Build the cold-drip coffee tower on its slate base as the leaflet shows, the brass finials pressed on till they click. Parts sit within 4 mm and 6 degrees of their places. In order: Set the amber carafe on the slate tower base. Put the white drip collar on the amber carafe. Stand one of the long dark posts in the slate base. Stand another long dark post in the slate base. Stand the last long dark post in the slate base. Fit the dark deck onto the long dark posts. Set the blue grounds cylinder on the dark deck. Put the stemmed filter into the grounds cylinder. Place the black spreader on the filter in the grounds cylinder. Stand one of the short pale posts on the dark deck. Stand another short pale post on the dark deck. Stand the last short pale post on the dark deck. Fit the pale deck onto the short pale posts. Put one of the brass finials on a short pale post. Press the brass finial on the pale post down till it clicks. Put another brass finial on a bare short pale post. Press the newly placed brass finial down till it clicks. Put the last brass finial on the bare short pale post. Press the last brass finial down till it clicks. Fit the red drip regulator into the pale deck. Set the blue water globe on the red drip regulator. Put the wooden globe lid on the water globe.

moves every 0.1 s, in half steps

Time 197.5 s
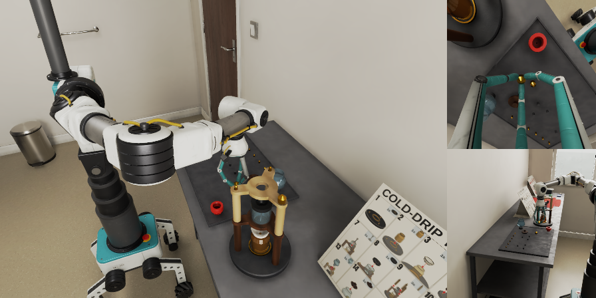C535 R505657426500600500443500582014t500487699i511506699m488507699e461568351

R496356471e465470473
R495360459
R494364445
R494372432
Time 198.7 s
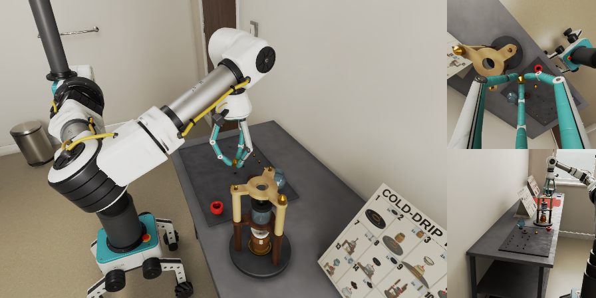C535 R504606389500600501443499582014t500487699i511507699m488507699e442567336

R494450422t500507498i490495497m512493496e470500486
R494466438t500508498i488494496m513493495e472490487
R495476446t500505498i492496497m510495496e471486488
R493496452e472498487
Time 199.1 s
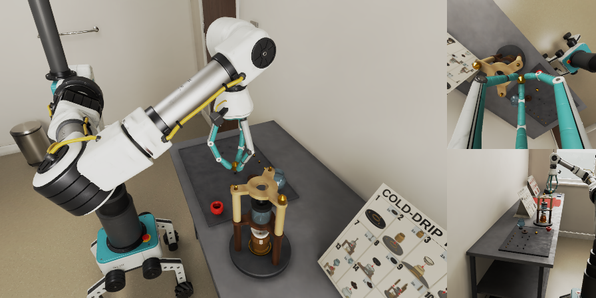C535 R504601379500600501443500582014t500487699i511507699m488507699e438566334

R495518456
R496530471i491496497
R496534483
R497526495
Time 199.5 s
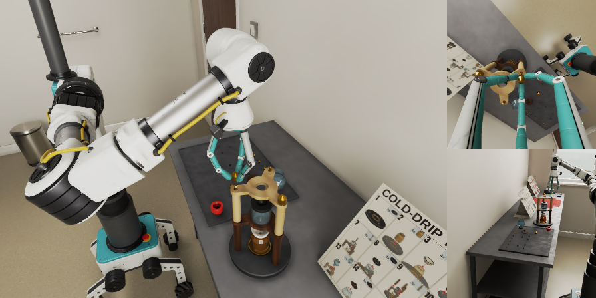C535 R504605373500600500443500582014t500486698i511507699m488507699e435569332

R497518500
R497510500
hold
hold
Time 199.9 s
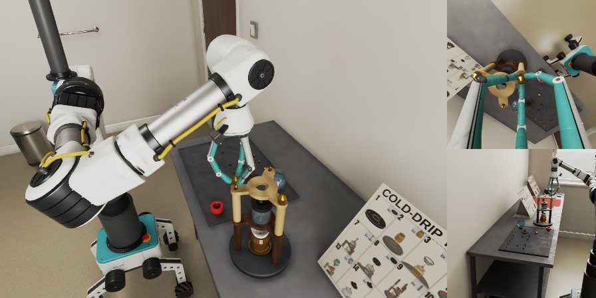C535 R504607373500600500443500582014t500486698i511507699m488507699e434571332

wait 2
R497498503
R497500503500500503500
R500504503
R500508503
R499512502
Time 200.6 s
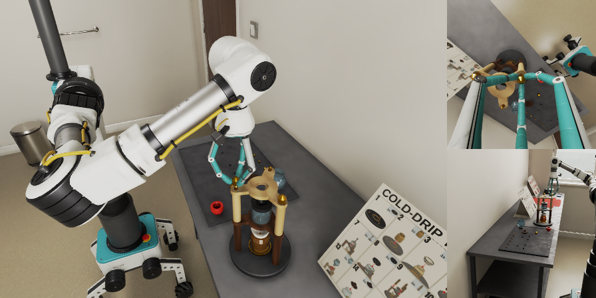C535 R504608373499600500443499582014t500486698i511507699m488507699e434571332

R496512502
R496512502
R497512503
R497514503
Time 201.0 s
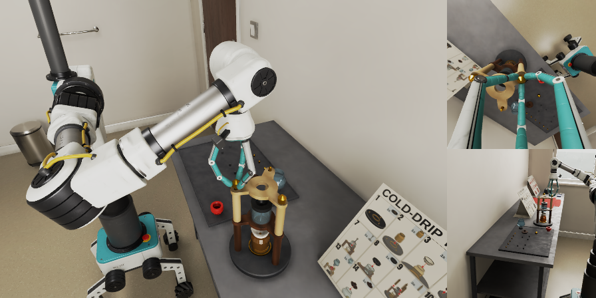C535 R504610373499600500443499582014t500486698i511507699m488507699e434572331

R496514502
R497510500
hold
hold
